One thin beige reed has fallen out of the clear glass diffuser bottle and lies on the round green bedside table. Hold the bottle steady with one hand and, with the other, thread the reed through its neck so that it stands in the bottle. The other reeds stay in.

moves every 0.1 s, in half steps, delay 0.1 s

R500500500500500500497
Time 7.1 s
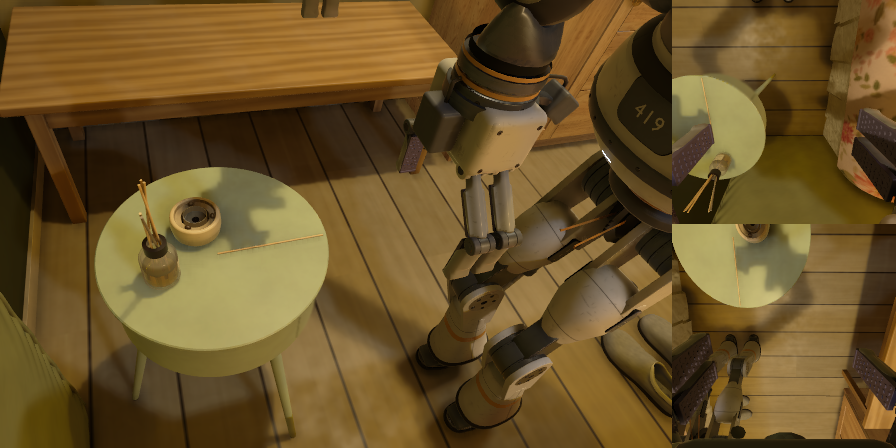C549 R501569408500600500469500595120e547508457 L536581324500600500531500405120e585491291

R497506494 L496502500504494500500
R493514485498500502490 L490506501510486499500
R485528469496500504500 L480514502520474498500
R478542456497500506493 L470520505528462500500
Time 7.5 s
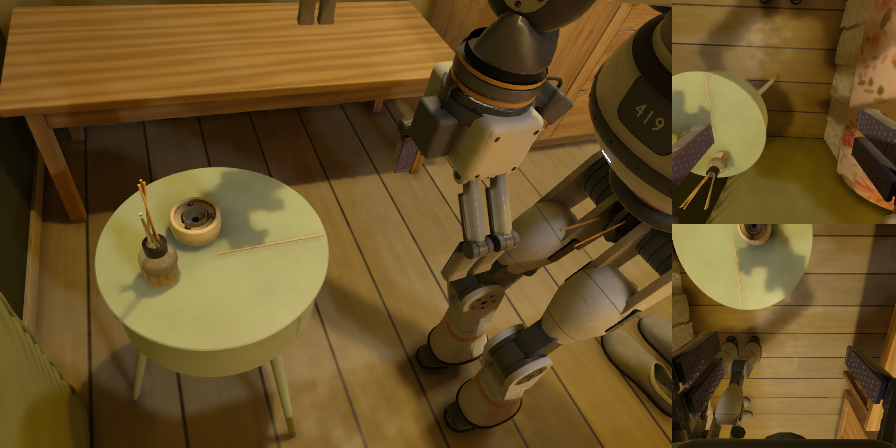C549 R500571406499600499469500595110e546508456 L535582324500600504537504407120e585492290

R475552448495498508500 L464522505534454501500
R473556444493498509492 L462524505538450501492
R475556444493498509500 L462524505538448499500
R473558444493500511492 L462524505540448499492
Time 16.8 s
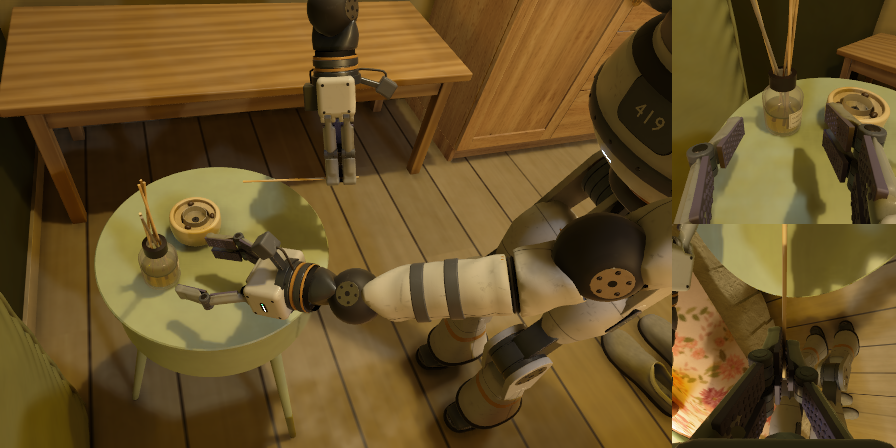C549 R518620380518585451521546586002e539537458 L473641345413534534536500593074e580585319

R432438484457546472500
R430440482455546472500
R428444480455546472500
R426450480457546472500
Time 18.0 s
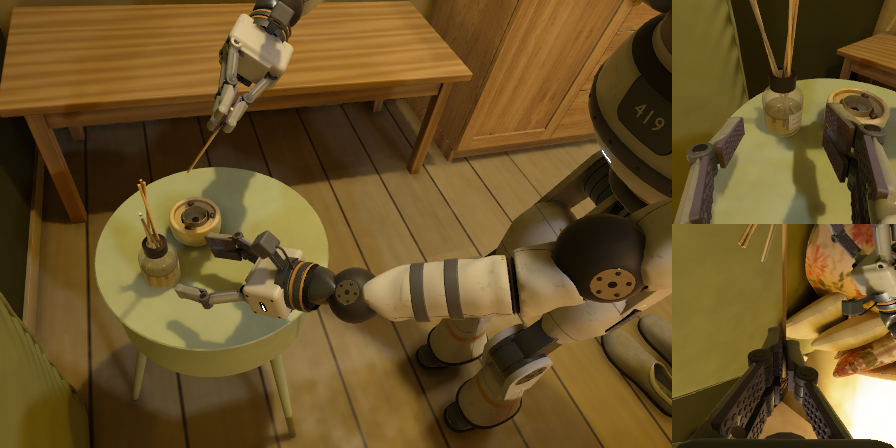C549 R478592369475516404589543484002e543557460 L473641345413534534536500593074e581586319

R458490476462542473500
R468494479466538477500
R481498486474528482500
R489504491483518487500
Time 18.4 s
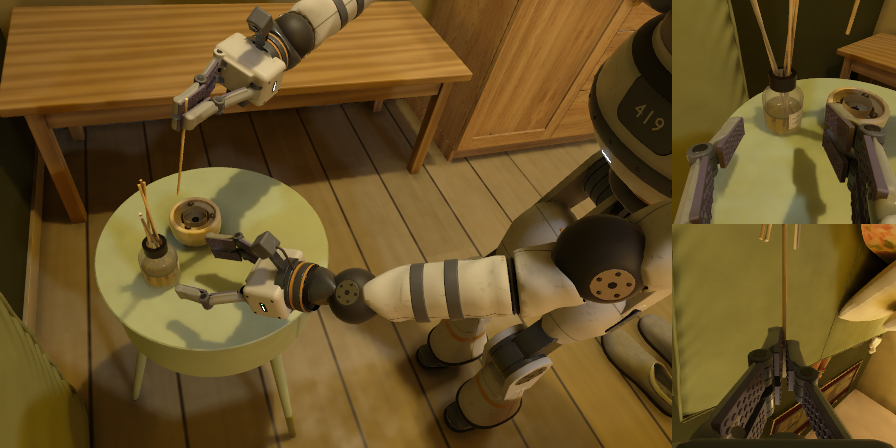C549 R469589363447497415584515448002e547573455 L473641345413534534536500593074e581586319

R494502497492510495500
hold
hold
hold
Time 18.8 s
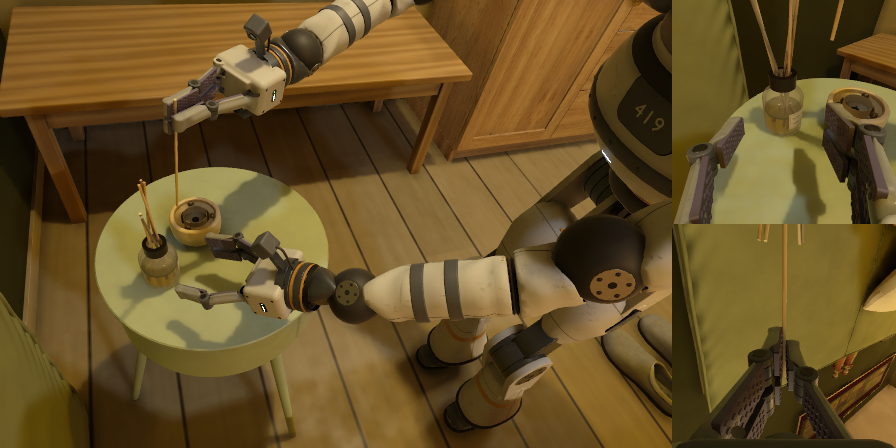C549 R468590363442495418581509442002e549576454 L473641345413534534536500593074e581586319

hold
R502498500 L500498500e505510492
L498496498e510522481
R500498500 Le513532469
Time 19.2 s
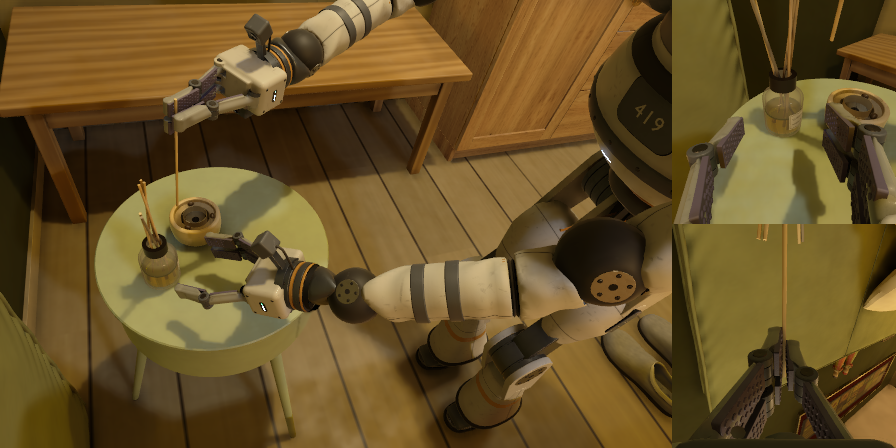C549 R468589363442495418581509442002e549576454 L473641345412534534536500593074e581586318

Re497514506 L498498500e510534459
Re497516508 L498496502500500502500e503530448
R500496500e497518510 Le495522438
Re495520510 Le486512433
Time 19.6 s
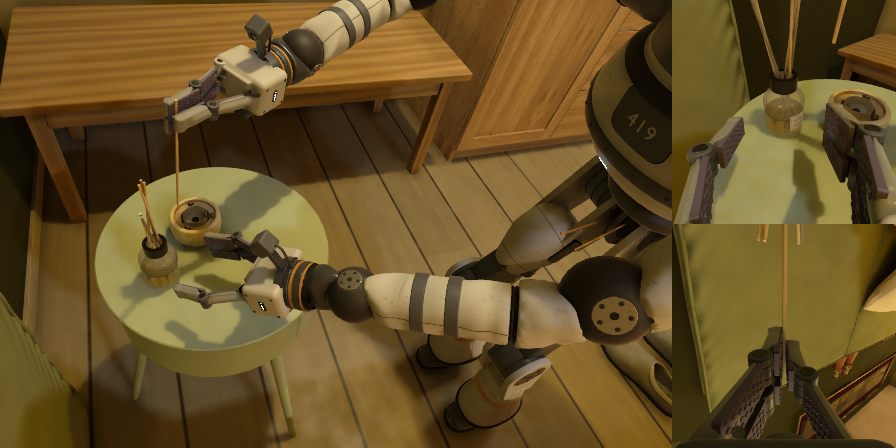C549 R468589363442495419581509442002e548579456 L473641345412534534536500593074e582593307

Re495524510 Le480506435
Re495526510 L500498500e477504440
Re493526511 L500498500e477506446
Re493526511 L500498500500502500500e478506452
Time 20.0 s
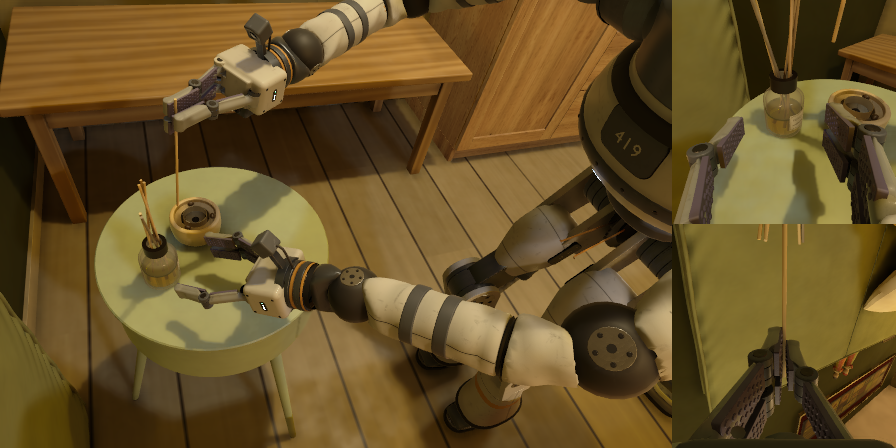C549 R468589363442495418581509442002e548583457 L473641345412534534536500593074e579594298

Re493526511 Le478508458
Re493528509 Le479508464
R500498500e493528509 L498498500e481510468
Re491526509 Le483510471
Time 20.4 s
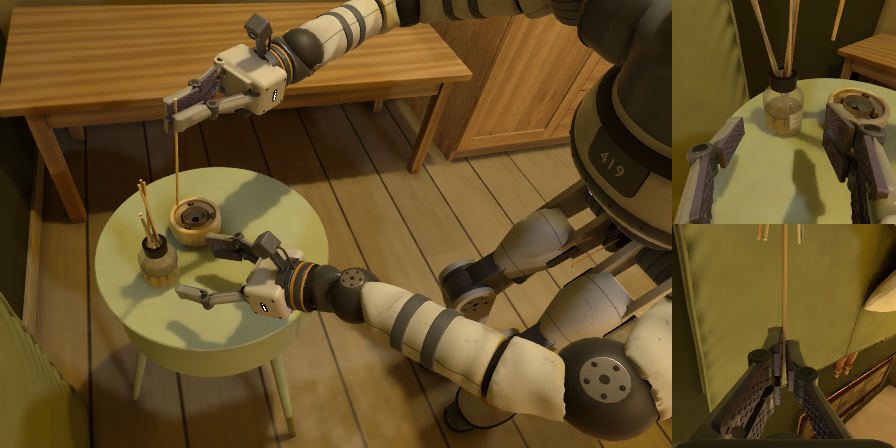C549 R468589363442495419581509442002e546589459 L474641345412534534536500593074e575596289

Re491526509 Le484512473
Re491524507 L498498500e484510477
Re493522507 Le486512479
Re493522507 Le488512481
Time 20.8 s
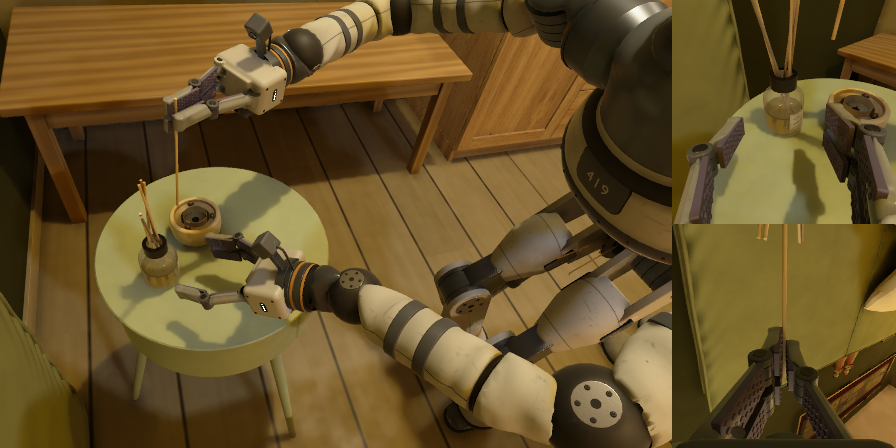C549 R468589363442495419581509442002e544595461 L473641345412534534536500593074e571599283

Re493522507 Le488512483
R500500500e492520505 L500500500e489510485
R500502500e492518505 Le489510487
Re492516505 Le491510489
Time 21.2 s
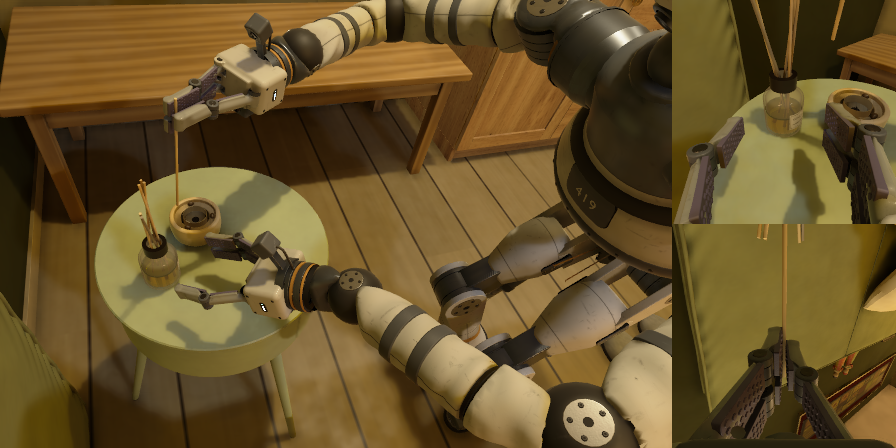C549 R468589363442495418581509442002e542599462 L474641345412534534537500593074e569601280

Re492516505 L498502500e491510489
Re494514503 Le493510491
Re494514503 Le493510493
R500500500e496512502 L500500500e495508492
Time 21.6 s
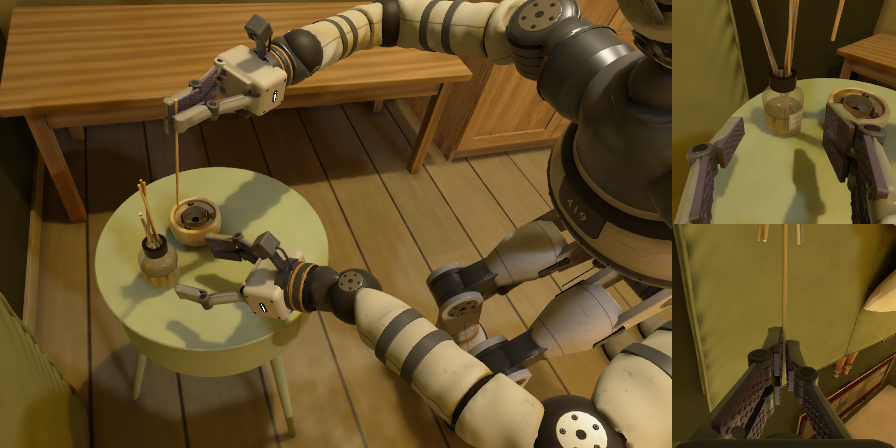C549 R468589363442495419581509442002e541601463 L473641345412534534537500593075e568602278

Re496510502 Le495506494
hold
R500502500e498506500 Le498504496
Re498506500
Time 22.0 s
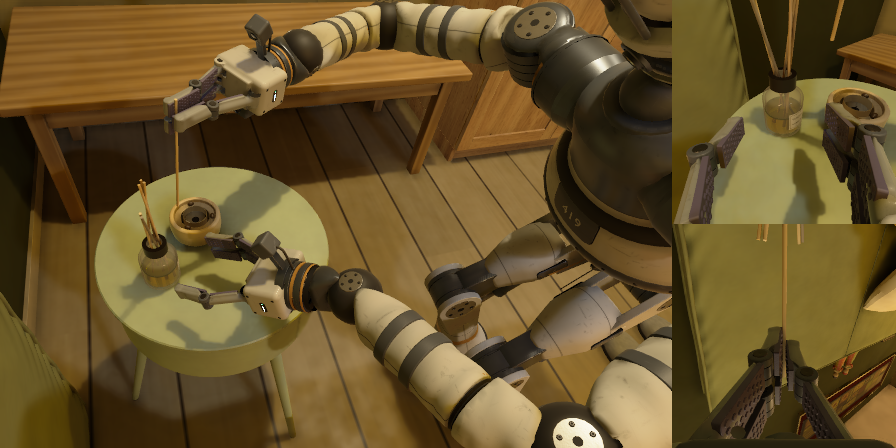C549 R468589363442495419581509442002e540603463 L474641345412534534537500593074e567603277

hold
hold
hold
hold
hold
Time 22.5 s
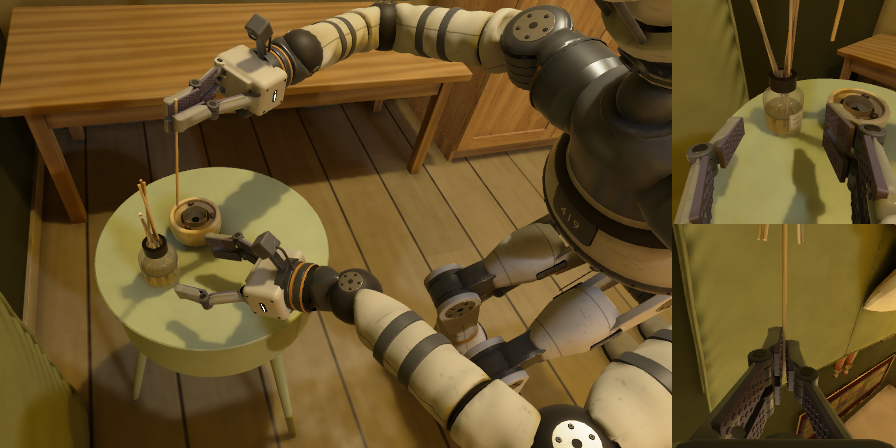C549 R468589363442495419581509442002e540604463 L473641345412534534537500593074e567604276

L498502500
L490506505
L479512508
L463518515500500498500
L451520518
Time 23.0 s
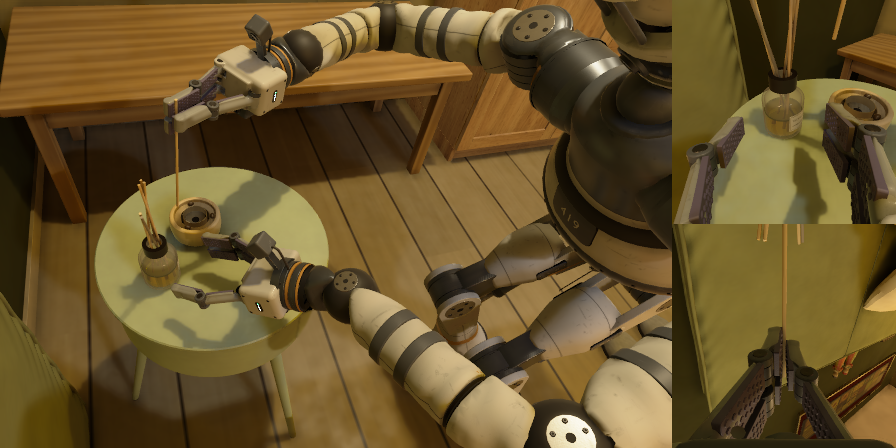C549 R468590363442495419581509442002e540604463 L471643346413534534537500593074e565605280

L448522523
L450522520
L454520520
L461516515500500500482
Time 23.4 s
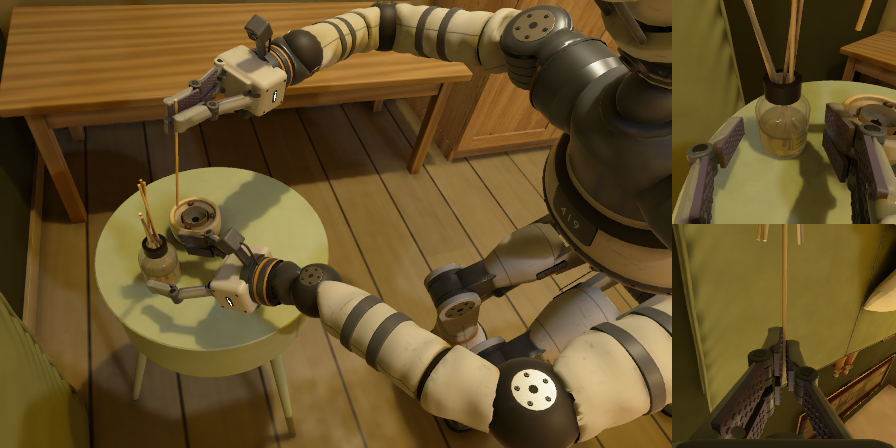C549 R468590363442495419581509442002e540604463 L461647350413535535537500593074e562606290

R497500494 L473512510
R493500489 L482506506
R486502477
R481502469 L498502502
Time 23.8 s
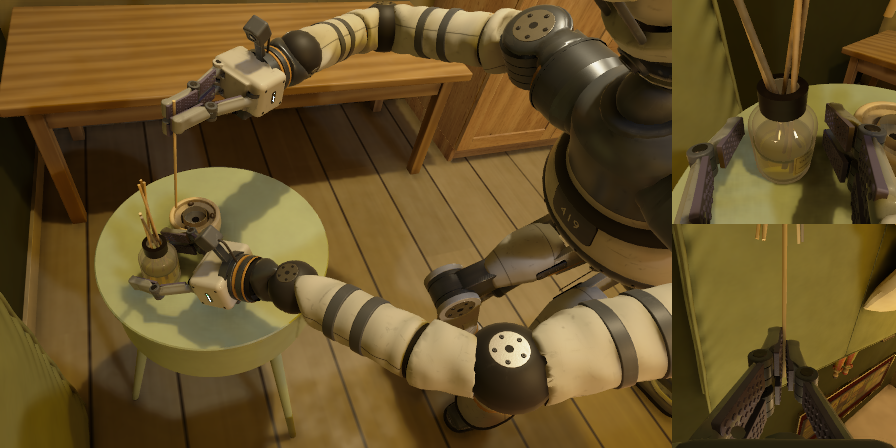C549 R467590361442495418581509442002e539604462 L455649352413535535537500593074e560607299

R477506466
R477512468
R482522477
R489528489 L500500500502500500478
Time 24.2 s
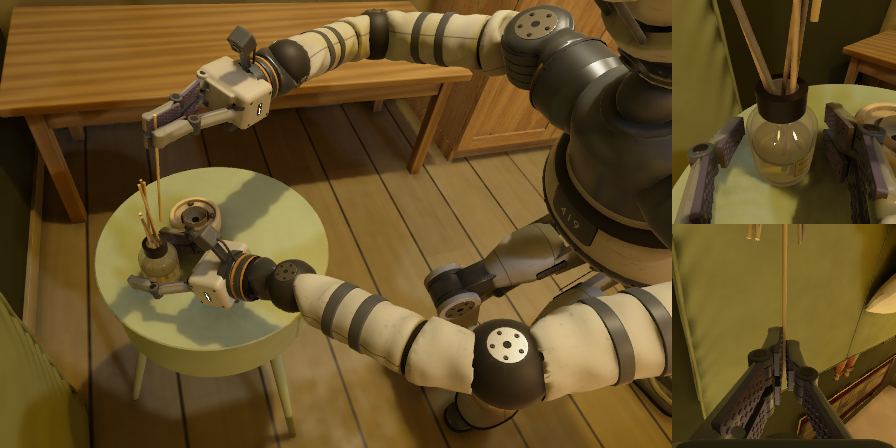C549 R463591354443495418581509442002e534606455 L455649353413535535537500593060e559607299

R494526499
R498516500 L500500500500500500500
R500508500
L500500500500500500494
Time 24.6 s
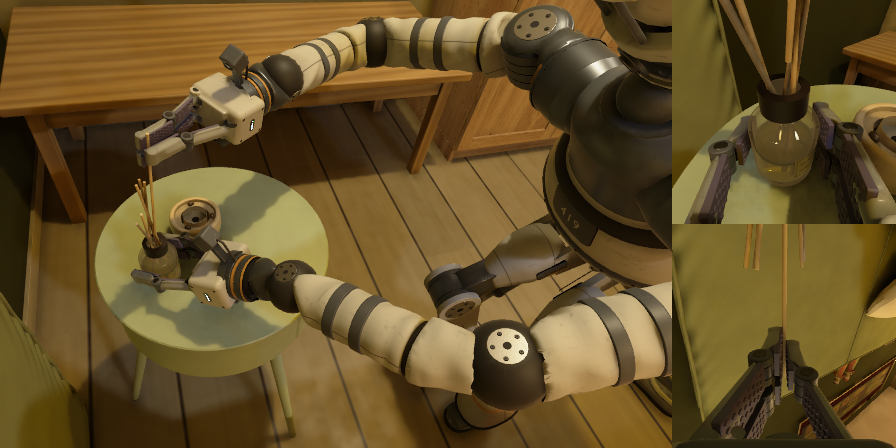C549 R461595354442495418581509442002e535608454 L455649353413535535537500593051e559607299

hold
hold
R500504498
R500510498
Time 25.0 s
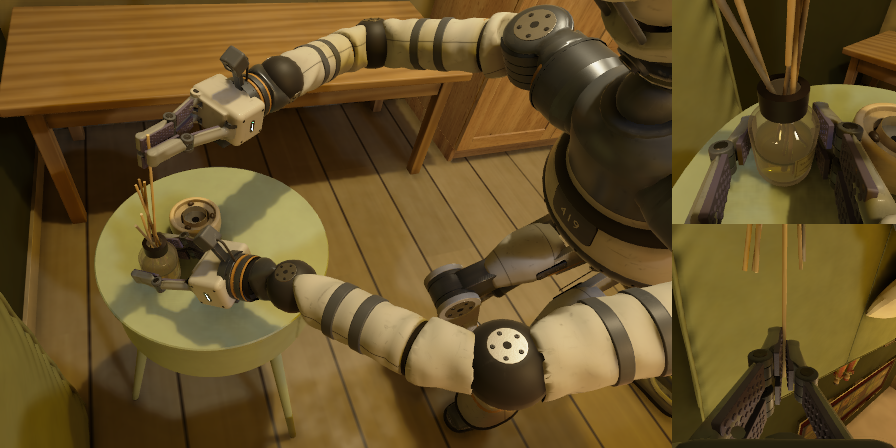C549 R461596354442495418581509442002e535608454 L455649353413535535537500593051e559607299

R500522500
R498530500
R498538500
R496544500
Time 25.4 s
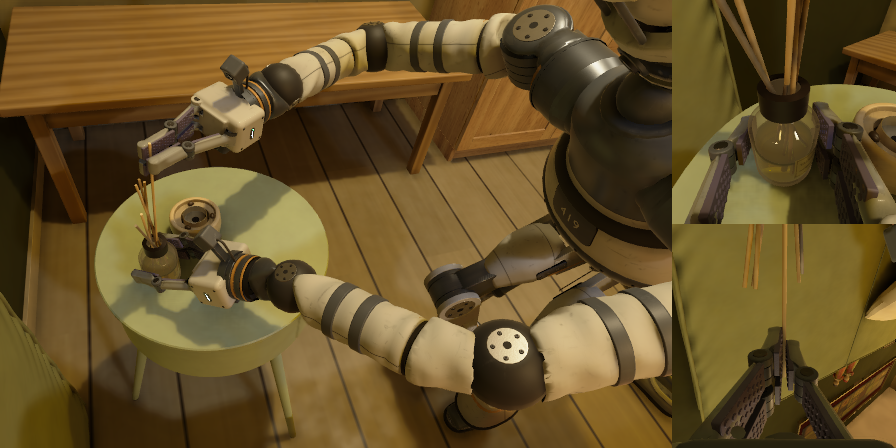C549 R461600353442495418581509442002e536611453 L455649353413535535537500593051e559607299

R496546500
R496544500
R496544500
R496544500
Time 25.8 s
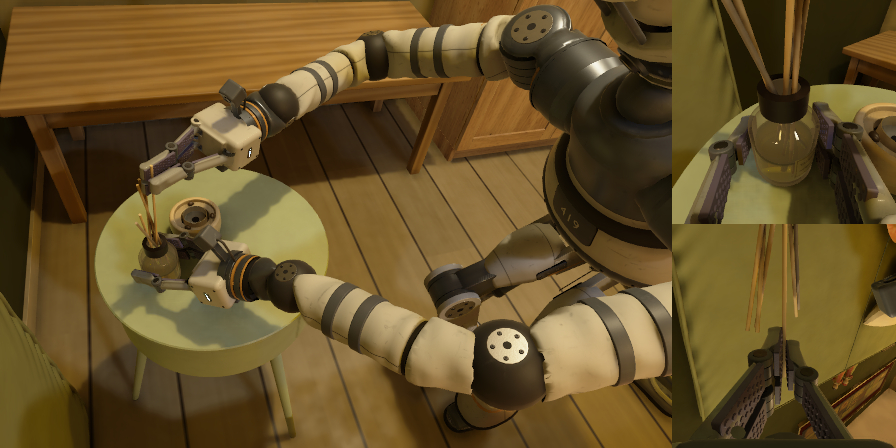C549 R461608354442495418581509442002e537614452 L455649353413535535537500593051e559607299

R496540500
R496534500
R496522500
R498514500
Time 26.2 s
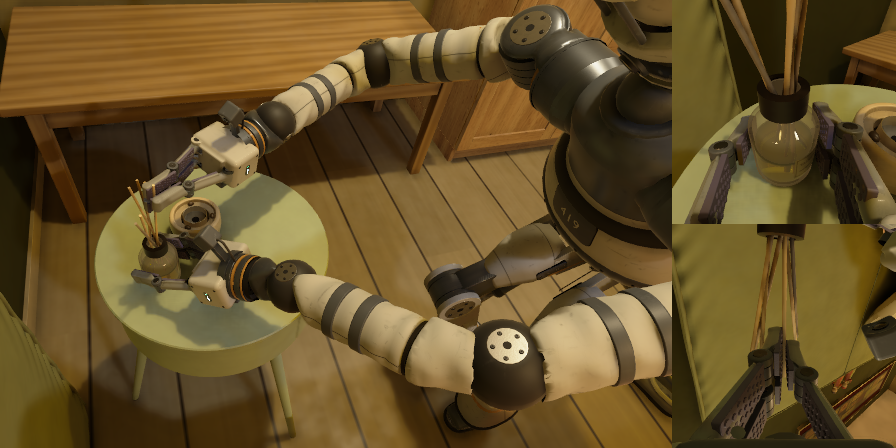C549 R460616354442495418581509442002e538617451 L455649353413535535537500593051e559607299

R500506500
hold
hold
R502502504500500500511
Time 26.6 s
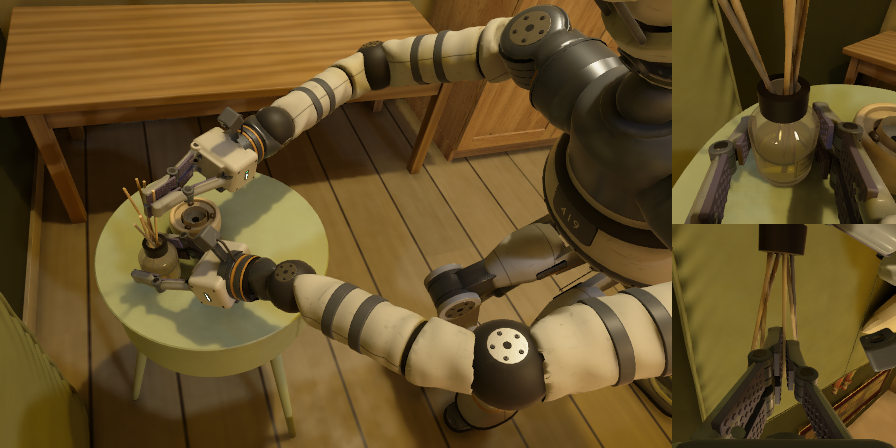C549 R460618354442495418581509442002e538617451 L455649353413535535537500593051e559607299

hold
R502500504
R502498504 L500500500500500500523
R505500510
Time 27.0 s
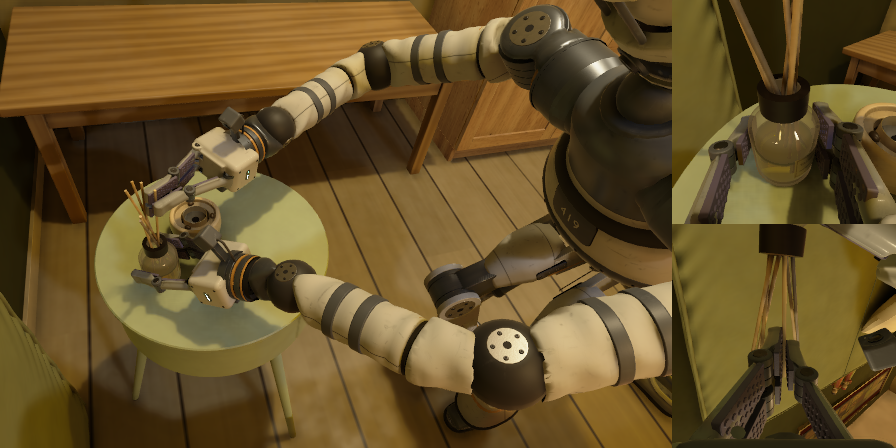C549 R460618354442495418581509442002e538617451 L455649353413535535537500593051e559607299

R512498517
R521496530
R530494540500500500508 L502498500
R532492547 L515492493
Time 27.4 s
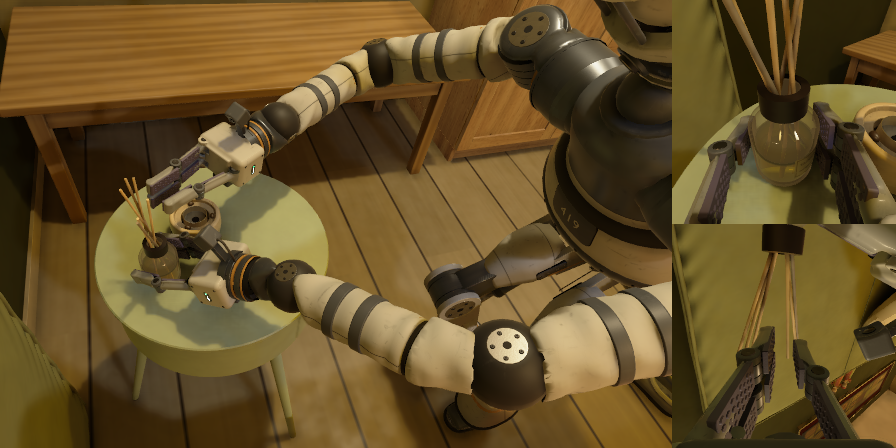C549 R463618359442495419581509442020e542617457 L455649353413535535537500593069e560607299

R534488547500500500516 L535484485
R532484547 L558472475
R532482545500498500519 L576460469
R532478541 L579452467
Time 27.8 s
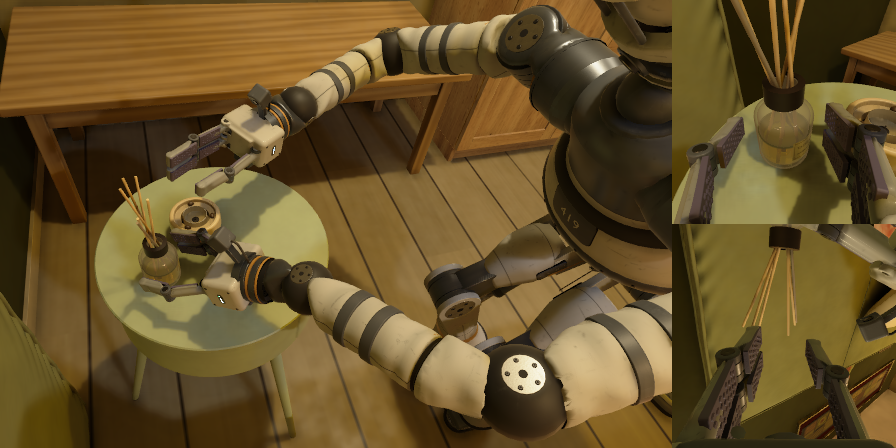C549 R469616367442496419581509442041e548615464 L461646350413535534537500593075e562606289

R529476538498498500508 L576450469
R523480530 L558458477
R514486519 L539470485
L517486492
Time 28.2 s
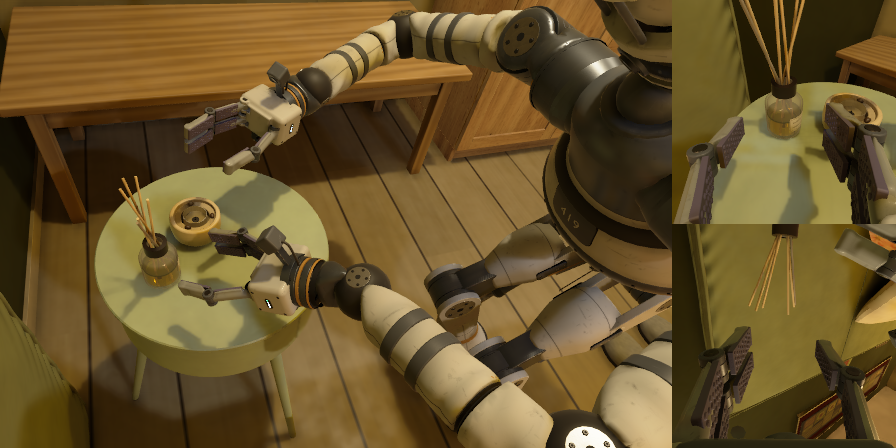C549 R475611376443495418581509442060e554609472 L477636344413535534537500593074e568600272

R502498502
hold
hold
hold
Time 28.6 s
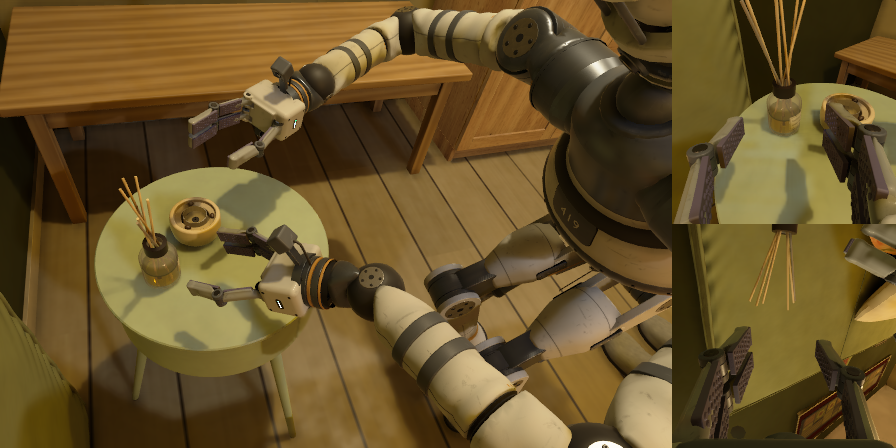C549 R476611376443495418581509443060e554609473 L479635343413535535537500593074e569599271

hold
hold
hold
hold
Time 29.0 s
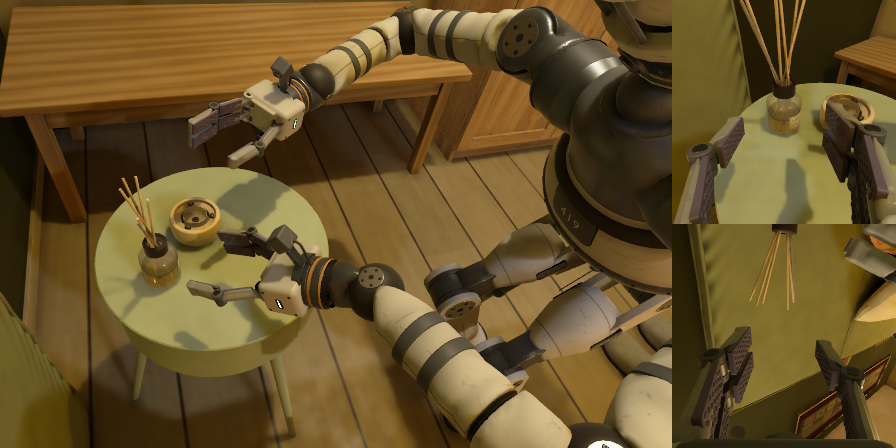C549 R476610376443495418581509443060e554609473 L479635343413535535537500593075e569599271

hold
hold
hold
hold
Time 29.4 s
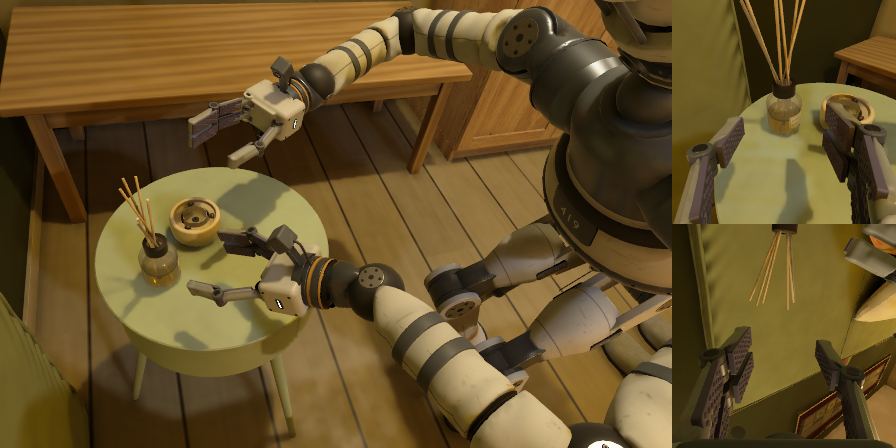C549 R476610376443495418581509443060e554609473 L479635343413535535537500593075e569599271

hold
hold
hold
hold
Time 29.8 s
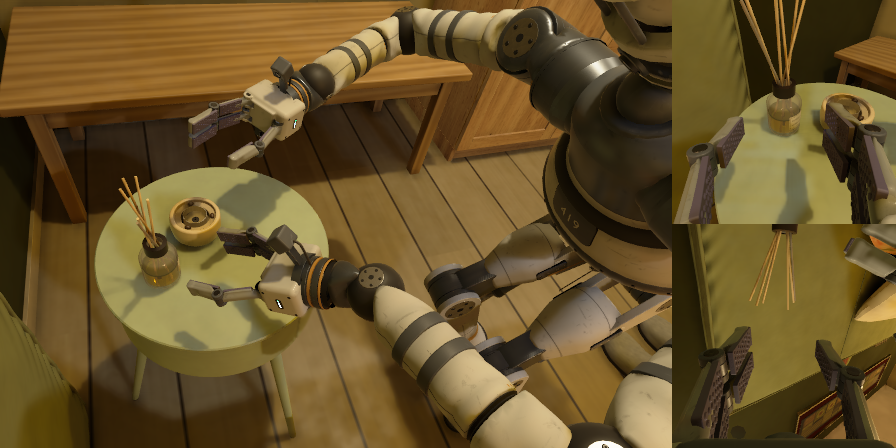C549 R476610376443495418581509443060e554609473 L479635343413535535537500593075e569599271

done
